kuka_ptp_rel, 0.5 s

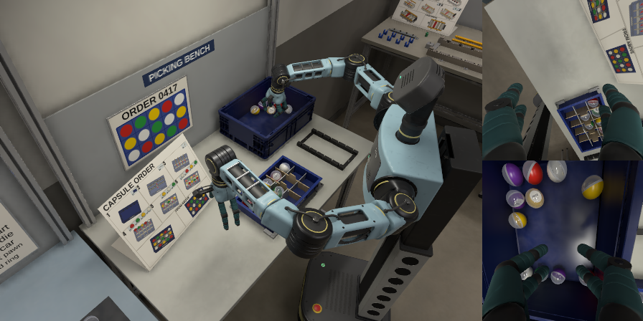R joints 92 64 -95 90 -101 85 52, 530 -399 157, 11 -17 -98, -89 41 -17, 41, tips 18 -29 131, 19 29 131, -19 29 131, -19 -29 131. L joints 107 43 -101 78 -78 93 -16, 550 254 250, 0 0 -100, 64 -77 0, 112, tips 18 66 131, 19 -66 131, -19 -66 131, -19 66 131. Torso joints 760. Base. Camera 311 874 1160, 19 -66 -72, -96 -28 0

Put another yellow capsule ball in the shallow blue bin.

R: PTP_REL {A1 -5.34, A2 -1.80, A3 -2.66, A4 -20.46, A5 0.92, A6 -12.41, A7 -16.38}
L: PTP_REL {A1 -0.06, A2 0.01, A3 -0.02, A4 0.03, A5 -0.03, A6 -0.07, A7 0.01}
